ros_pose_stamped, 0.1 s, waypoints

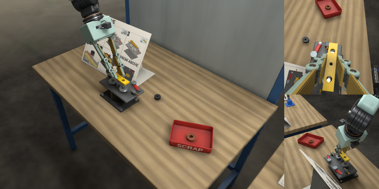R 860 -144 160, -1 -56 -83, -100 0 1, 27. Camera 350 -854 802, 51 54 -67, 73 -69 0
pose: {position: {x: 0.8603, y: -0.1443, z: 0.1603}, orientation: {x: 0.677, y: -0.677, z: 0.202, w: 0.208}}
gripper: {position: 0.0269}

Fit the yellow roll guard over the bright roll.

pose: {position: {x: 0.8603, y: -0.1430, z: 0.1503}, orientation: {x: 0.679, y: -0.677, z: 0.201, w: 0.200}}
gripper: {position: 0.0003}
